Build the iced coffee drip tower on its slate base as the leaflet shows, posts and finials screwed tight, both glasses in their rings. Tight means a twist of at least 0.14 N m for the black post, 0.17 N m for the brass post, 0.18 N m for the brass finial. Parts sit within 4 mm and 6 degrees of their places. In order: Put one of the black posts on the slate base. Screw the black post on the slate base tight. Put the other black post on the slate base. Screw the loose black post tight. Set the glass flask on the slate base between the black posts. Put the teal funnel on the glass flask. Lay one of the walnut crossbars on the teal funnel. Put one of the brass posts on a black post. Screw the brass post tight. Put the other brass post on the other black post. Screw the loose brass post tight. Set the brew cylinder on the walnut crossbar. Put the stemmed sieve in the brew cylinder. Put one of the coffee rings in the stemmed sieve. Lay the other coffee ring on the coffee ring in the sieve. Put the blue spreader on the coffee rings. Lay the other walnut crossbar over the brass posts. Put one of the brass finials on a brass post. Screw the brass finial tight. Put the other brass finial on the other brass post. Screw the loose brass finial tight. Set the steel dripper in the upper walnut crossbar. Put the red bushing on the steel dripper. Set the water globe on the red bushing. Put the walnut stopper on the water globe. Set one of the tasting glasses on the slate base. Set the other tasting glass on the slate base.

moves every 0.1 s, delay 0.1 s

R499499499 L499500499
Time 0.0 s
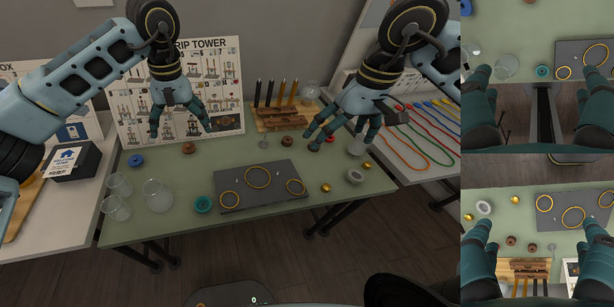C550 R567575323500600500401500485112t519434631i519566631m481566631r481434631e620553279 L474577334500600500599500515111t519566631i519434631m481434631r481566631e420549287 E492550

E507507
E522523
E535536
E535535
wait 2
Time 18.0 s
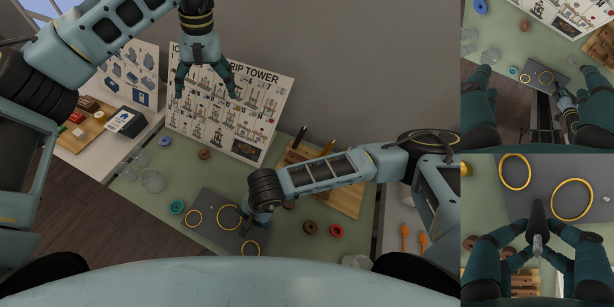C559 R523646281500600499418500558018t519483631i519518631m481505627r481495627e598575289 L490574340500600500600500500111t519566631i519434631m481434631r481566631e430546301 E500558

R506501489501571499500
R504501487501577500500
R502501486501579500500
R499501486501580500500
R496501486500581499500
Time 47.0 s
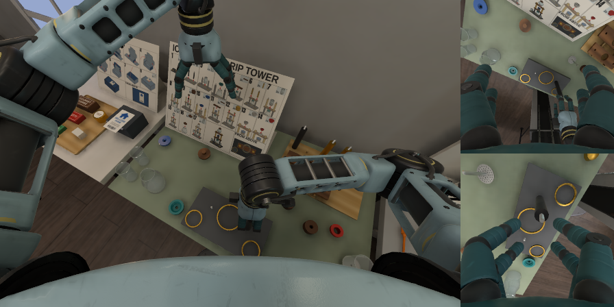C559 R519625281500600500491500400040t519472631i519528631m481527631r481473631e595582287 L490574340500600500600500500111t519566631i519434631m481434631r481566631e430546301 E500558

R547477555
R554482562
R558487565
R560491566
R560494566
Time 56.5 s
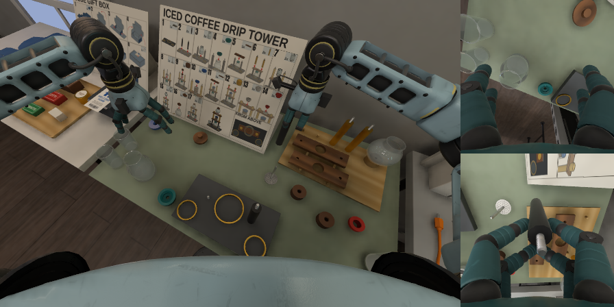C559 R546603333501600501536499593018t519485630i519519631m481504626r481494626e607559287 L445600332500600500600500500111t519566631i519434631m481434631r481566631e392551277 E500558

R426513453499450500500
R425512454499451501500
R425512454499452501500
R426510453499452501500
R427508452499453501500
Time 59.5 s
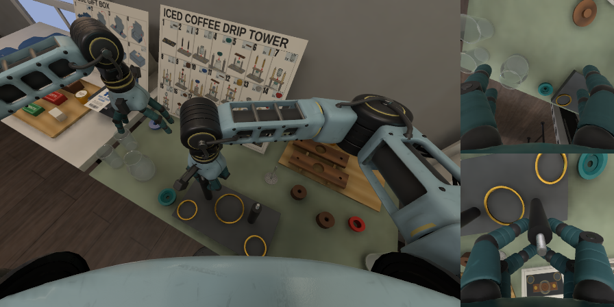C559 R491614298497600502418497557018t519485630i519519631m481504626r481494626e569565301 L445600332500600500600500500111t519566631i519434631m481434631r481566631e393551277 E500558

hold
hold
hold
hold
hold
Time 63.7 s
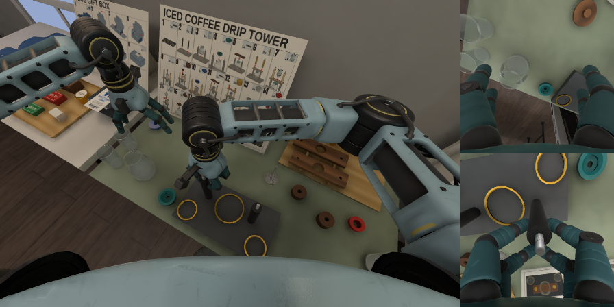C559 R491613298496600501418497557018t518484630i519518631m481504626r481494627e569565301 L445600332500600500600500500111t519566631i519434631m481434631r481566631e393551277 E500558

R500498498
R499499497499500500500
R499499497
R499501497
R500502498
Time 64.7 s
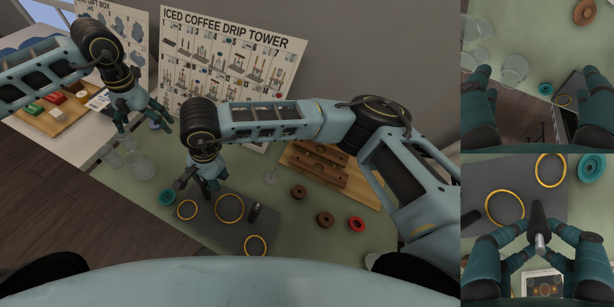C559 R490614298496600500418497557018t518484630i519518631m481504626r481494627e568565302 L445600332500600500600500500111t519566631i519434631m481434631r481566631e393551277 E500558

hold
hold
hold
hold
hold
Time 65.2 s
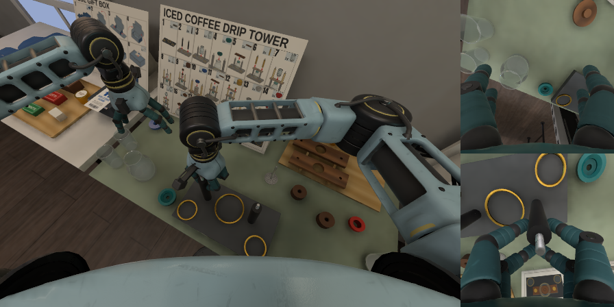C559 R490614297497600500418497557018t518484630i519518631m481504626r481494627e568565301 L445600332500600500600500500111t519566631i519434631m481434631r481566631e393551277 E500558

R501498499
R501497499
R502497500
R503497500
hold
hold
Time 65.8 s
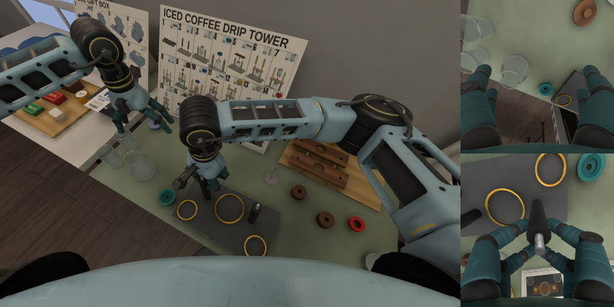C559 R491613298497600500418497557018t518484630i519518631m481504626r481494627e569564301 L445600332500600500600500500111t519566631i519434631m481434631r481566631e393551277 E500558

hold
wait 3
R501500500500500499500i499463477
R500502500
R500503499
R501504499
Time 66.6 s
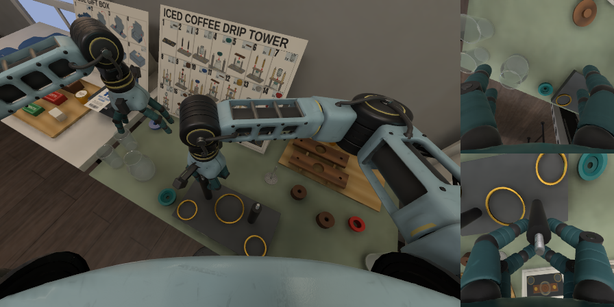C559 R491614298498600500418498557018t518484630i519518631m481504626r481494627e568564301 L445600332500600500600500500111t519566631i519434631m481434631r481566631e393551277 E500558

R501504499i499463477
R501505499i499463477
R501504499i499463477
R501504499i499463477
R501503499i499463477
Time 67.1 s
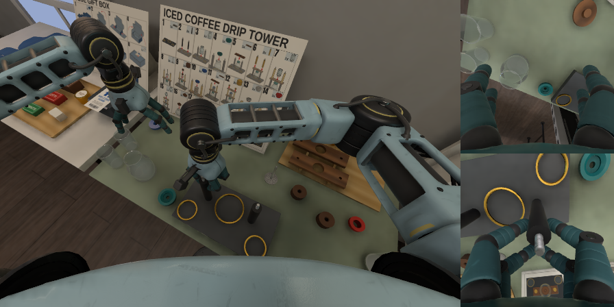C559 R491615298498600500418498557018t518484630i519518631m481504626r481494627e568565301 L445600332500600500600500500111t519566631i519434631m481434631r481566631e393551277 E500558

Ri498463477
Ri498463477
R501499499i498463477
Ri498463477
Ri498463477
Ri498463477
Ri498463477
Ri498463477
R502500499500505501500i498463477
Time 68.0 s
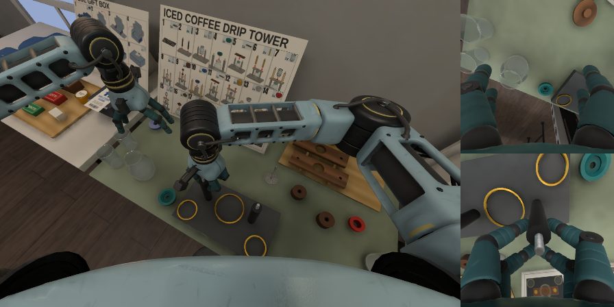C559 R491616298498600500418498557018t518484630i519518631m481504626r481494627e568565301 L445600332500600500600500500111t519566631i519434631m481434631r481566631e393551277 E500558

R503500498500516501500i498463477
R505499496500532500500i498463477
R506499492500551500500i498463477
R506500490500565500500t501522490i498463477
R505500487501574500500i498463477e500514496
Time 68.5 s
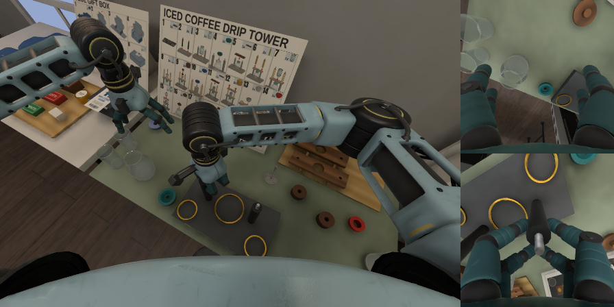C559 R492616296497600501453498588018t518484630i519518631m481504626r481494627e569567301 L445600332500600500600500500111t519566631i519434631m481434631r481566631e393551277 E500558

R503500486501577500500i498463477e496516496
R499500486500578500500t500522490i498463477e493508498
R497500487500579500500i498463477e490502500
R494500488500579500500i498463477e487494502
R492500490501579500500i498463477e486495502
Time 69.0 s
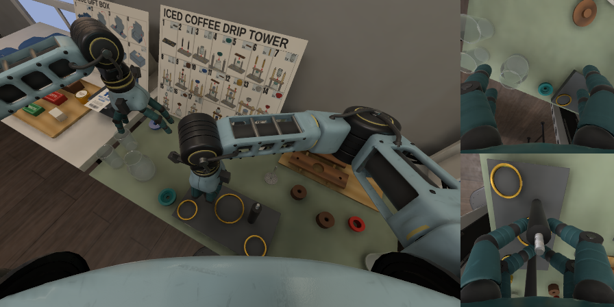C559 R491616291500600503555498583018t519484630i519518631m481504626r481494627e567570300 L445600332500600500600500500111t519566631i519434631m481434631r481566631e393551277 E500558

R490500492501579500500i498463477e485497501
R489500495501579500500i498463477e485493502
R488500497500579500500i498463477
R488500500500578501500i498463477
R489500503500578500500i498463477e488497500
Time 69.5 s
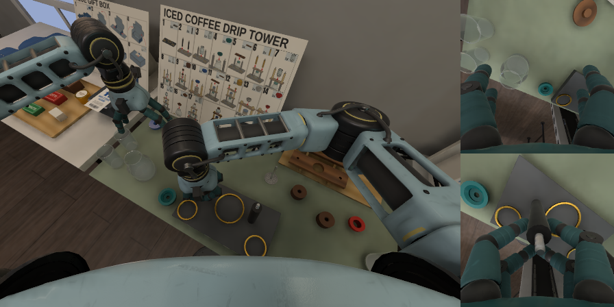C559 R487616289503600502599498489018t519484630i519518631m481504626r481494627e561568301 L445600332500600500600500500111t519566631i519434631m481434631r481566631e393551277 E500558

R490500506501579500500i498463477e490497500
R491500508501579500500i498463477
R494500510501579500500i498463477
R496500511500578500500i498463477
R499500512500578500500i498463477e502501500
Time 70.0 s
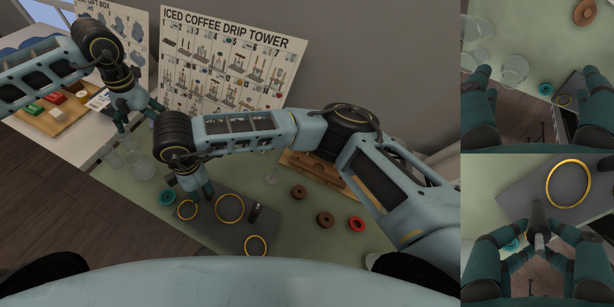C559 R483616293503600499536498407018t519484630i519518631m481504626r481494627e557569300 L445600332500600500600500500111t519566631i519434631m481434631r481566631e393551277 E500558

R502500512500578500500i498463477e504498501
R505499512501579500500i498463477e507502500
R507499511501579500500i498463477e509508498
R509500509501574500500i498463477e510511497
R509500506500563500500i498463477
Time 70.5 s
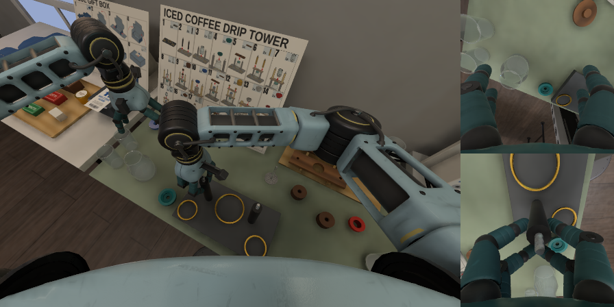C559 R484616297500600497434498424018t519484630i519518631m481504626r481494627e560571300 L445600332500600500600500500111t519566631i519434631m481434631r481566631e393551277 E500558

R508500504500547500500i498463477
R505499502500528500500i498463477
R503499500i498463477
Ri498463477
Ri498463477
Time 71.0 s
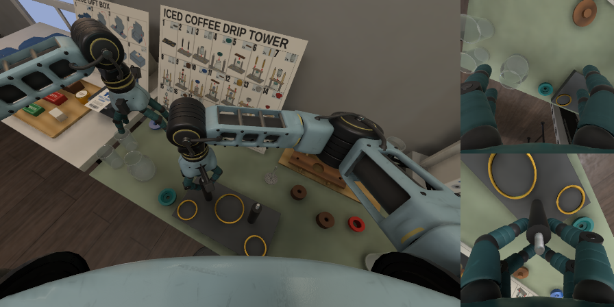C559 R486616299499600498409498458018t519484630i519518631m481504626r481494627e562573299 L445600332500600500600500500111t519566631i519434631m481434631r481566631e393551277 E500558

Ri498463477
R501500499t500519493i499467482m500482489r500519489
R501500499500499500500t500508497i499485494m500492496r500508496
R501500499500496500500t500499500i500501500m500501500r500499500
R499500498500483500500t500497500i500503500m500503500r500497500
R496500496500466500500t500496500i500504500m500504500r500496500
R494500493500447501500t500494500i500505500m500511502r500490502
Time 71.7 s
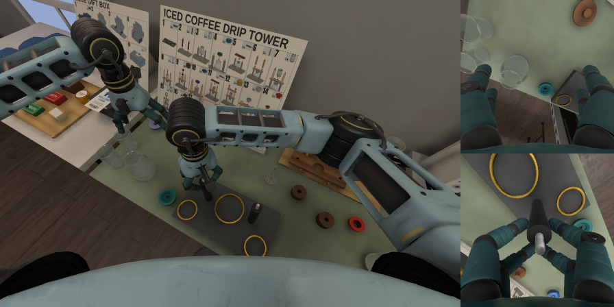C559 R485616298500600498416499445025t519481631i519522631m481507627r481491627e561572299 L445600332500600500600500500111t519566631i519434631m481434631r481566631e393551277 E500558

R493499490500433501500i500505500m500513503r500489503
R494499488500425501500i500501500m500512503r500489503
R496499487501422500500i500499500m500509502r500492502
R499499486501421500500
R502499486500420500500m500503501r500497501
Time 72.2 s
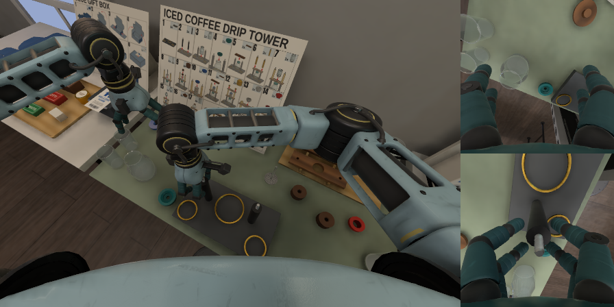C559 R483616295501600498490499401032t519476631i519525631m481521630r481479630e559568300 L445600332500600500600500500111t519566631i519434631m481434631r481566631e393551277 E500558

R505499487500420500500m500502501
R507500488499420500500
R510500490500420501500t499500500
R512500491499420500500
R513499494499420501500
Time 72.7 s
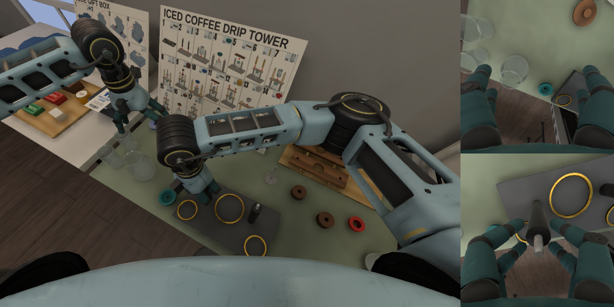C559 R485616290502600501590499456032t518476631i519524631m481524631r481477631e560563302 L445600332500600500600500500111t519566631i519434631m481434631r481566631e393551277 E500558

R514499497499420500500
R514499500500420500500e514495501
R513499503500420500500e514494501
R512499506499420500500
R510499508499420500500
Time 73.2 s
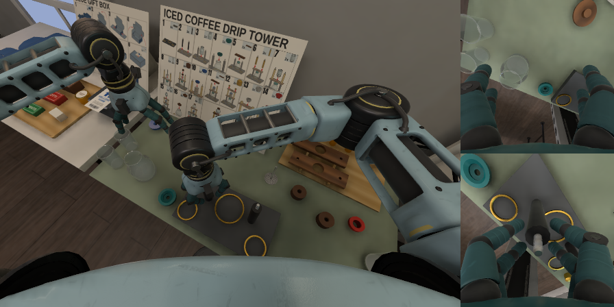C559 R490616290500600502579499561032t518476631i519524631m481524631r481477631e565560302 L445600332500600500600500500111t519566631i519434631m481434631r481566631e393551277 E500558

R508499510499420500500
R506500511499420500500
R503500512499420500500
R500499512500421500500
R498499511500426500500
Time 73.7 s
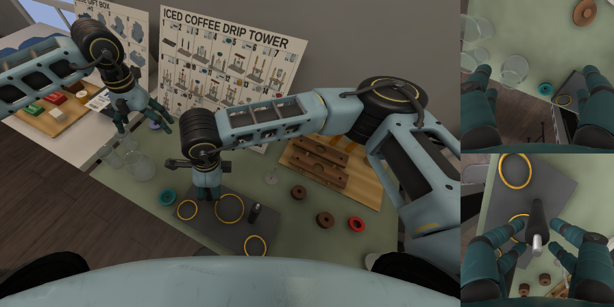C559 R492616295500600500480500598032t518476631i519524631m481524631r481477631e568556303 L445600332500600500600500500111t519566631i519434631m481434631r481566631e393551277 E500558

R496499509500434500500
R497500506500453500500
R498500503500473500500
hold
R501499499
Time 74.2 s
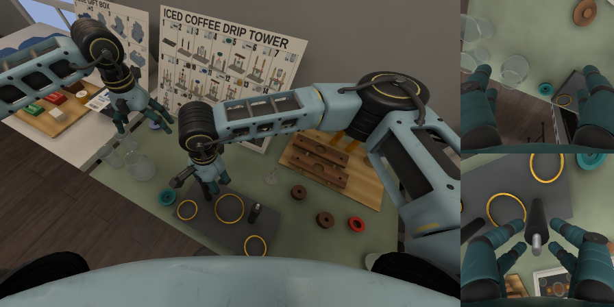C559 R491616298500600500427500568032t518476631i519524631m481524631r481477631e567555303 L445600332500600500600500500111t519566631i519434631m481434631r481566631e393551277 E500558

hold
hold
Rt500509500i500495500m500495500r500505500
Rt500510500
R501499498t500504500i500495500m500495500r500505500
R501499498500503500500t500499500i500495500m500495500r500505500
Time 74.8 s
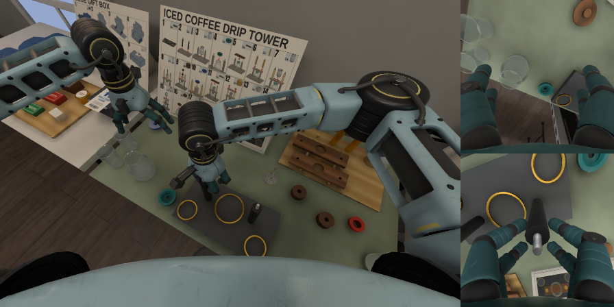C559 R491616297500600500426500568022t518482631i519521631m481520631r481480631e567555303 L445600332500600500600500500111t519566631i519434631m481434631r481566631e393551277 E500558

R502499497500517500500i500499500m500495500r500505500
R504500494500535500500t500508498i500490497m500491497r500509497
R506500491500554500500t500521491i500472487m500474487r500526487
R505500488501568500500t500531483i500458473m500463473r500537473
R503500487500575500500t501530482i500457470m500468475r500532475
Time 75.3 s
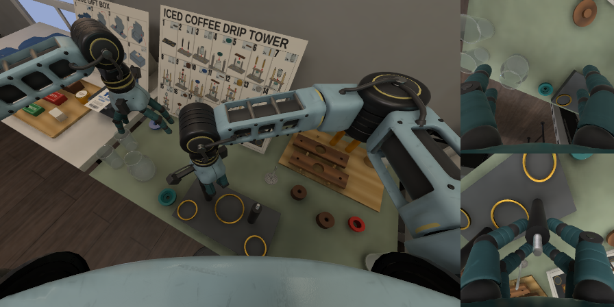C559 R492616296500600500458500591019t518484630i519519631m481506627r481495627e568556303 L445600332500600500600500500111t519566631i519434631m481434631r481566631e393551277 E500558

R501499487500579500500t501529484i500458472m500473480r500527480
R498499487500580500500t501527486i500459474m500475482r500525482
R496499488500580500500t500527486i500460474
R493499490500580500500i500460475m500475483r500525483
R492499492500580500500t499526487i500461476m500476484r500524484e490511499
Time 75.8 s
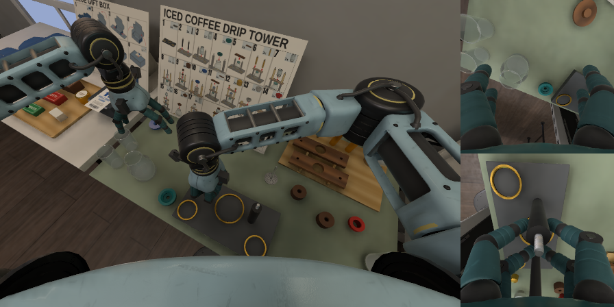C559 R491616291500600500560500580018t519484630i519518631m481505626r481495626e566558303 L445600332500600500600500500111t519566631i519434631m481434631r481566631e393551277 E500558

R490499494501581500500e489511499
R489499496501581500500t500526487e487513498
R489499499501581500500i500462477m500477484r500523484e488511498
R490499501501580501500t501525487
R491499504501580501500t500525488m500477485r500523485
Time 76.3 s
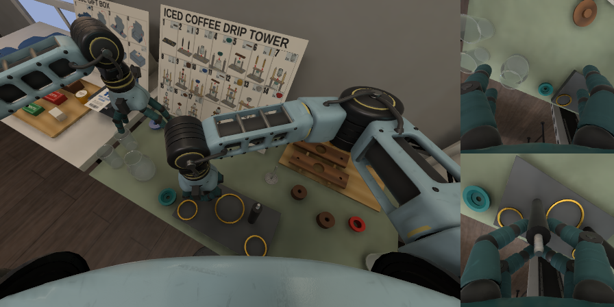C559 R487616289501600500600499492018t518484630i519518631m481505626r481495626e562562302 L445600332500600500600500500111t519566631i519434631m481434631r481566631e393551277 E500558

R492499506501580500500
R494499509500581500500
R496499510500581500500i500464478m500478485r500522485
R498500511501581500500
R501499511501580500500
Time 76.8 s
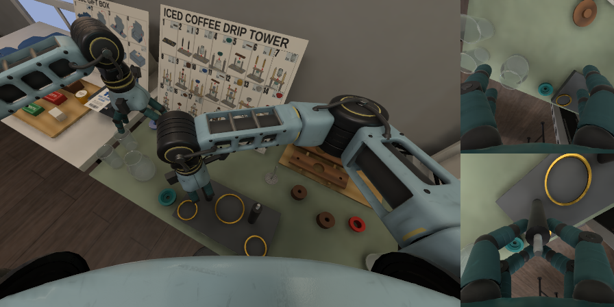C559 R483616292500600500537500407018t518484630i519518631m481505626r481495627e559565301 L445600332500600500600500500111t519566631i519434631m481434631r481566631e393551277 E500558

R504499511501580500500t501524488i500464479m500479486r500521486
R506499510500579500500
R508499508500573500500
R508500505500563500500e506514496
R507499502501542500500
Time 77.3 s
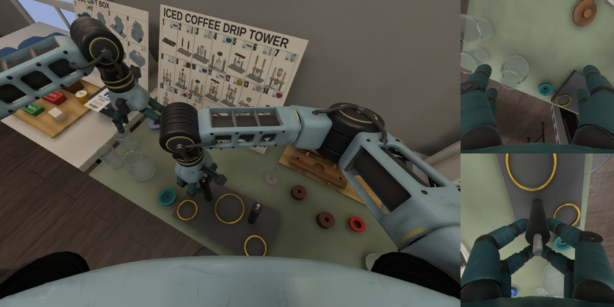C559 R484616297500600500428500431018t519484630i519518631m481505626r481495627e561570300 L445600332500600500600500500111t519566631i519434631m481434631r481566631e393551277 E500558

R504499500
R502499499500508500500
hold
hold
R501499498500500500500
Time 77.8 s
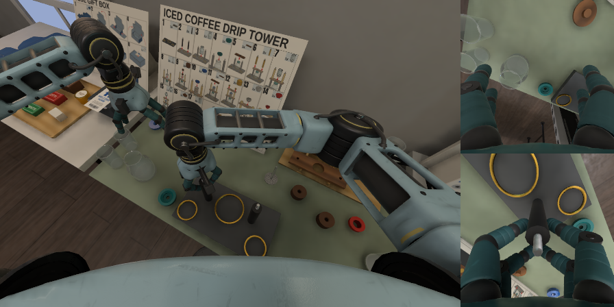C559 R485616298500600500411500454018t519484630i519518631m481505626r481495627e561572299 L445600332500600500600500500111t519566631i519434631m481434631r481566631e393551277 E500558

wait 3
R501499498500498500500t500513495i500480492m500489494r500511494
R500499498500494500500t500501500i500501500m500501500r500501500
R498499496500480500500t500498500i500502500m500502500r500498500
R496500494500464500500t500496500i500504500m500504500r500496500
R495500492500446500500t500494500i500505500m500509502r500490502
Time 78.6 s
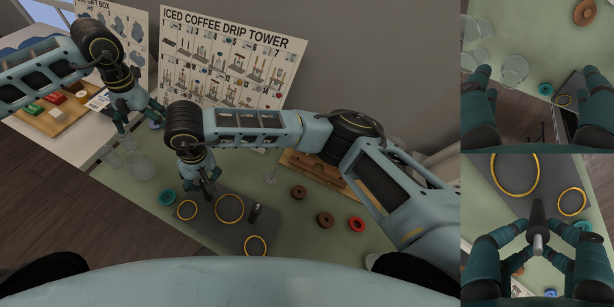C559 R485616298500600500417500444023t519481631i519520631m481508627r481493627e560571300 L445600332500600500600500500111t519566631i519434631m481434631r481566631e392551277 E500558

R494500491500433500500t500494500m500512503r500488503
R496499489500425500500i500502500m500511503r500488503
R498499487500421500500t500499500m500508502r500491502
R501499486500420500500t500501500m500505501r500494501
R504499486500420500500m500504501r500496501
